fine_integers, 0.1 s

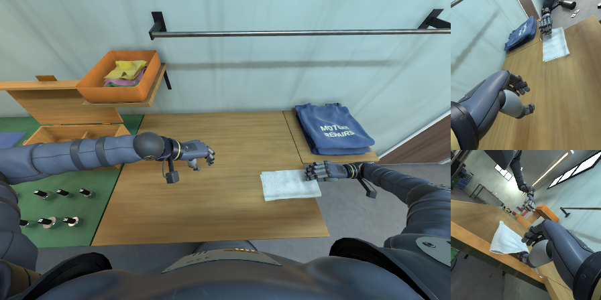R 387 -399 831, 6 71 -70, 1 70 71, 24, tips 15 27 124, 21 66 126, 4 66 125, -13 67 122, -28 69 109. L 408 64 961, 5 -9 -99, -45 89 -10, 31, tips 15 -24 125, 21 -69 126, 4 -70 125, -13 -70 122, -28 -73 110. Base. Head -3 54. Camera 123 -4 1455, 58 -3 -81, -5 -100 0
38661,-39859,83126,419,28490,11983,2358,1507,2749,12448,2070,6618,12576,400,6596,12533,-1271,6686,12154,-2786,6860,10933,40793,6372,96149,-7273,30286,-1546,3078,1481,-2361,12498,2073,-6920,12574,367,-6959,12535,-1268,-6992,12150,-2775,-7254,10956,0,0,0,-493,9512

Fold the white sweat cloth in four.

38646,-39767,83110,313,28646,12060,2035,1507,2953,12468,2070,6425,12575,400,6450,12533,-1271,6534,12154,-2785,6709,10933,40789,6373,96151,-7272,30285,-1547,3066,1456,-2303,12495,2076,-6913,12576,364,-6952,12538,-1270,-6985,12154,-2768,-7239,10955,-8,0,1,-479,9507
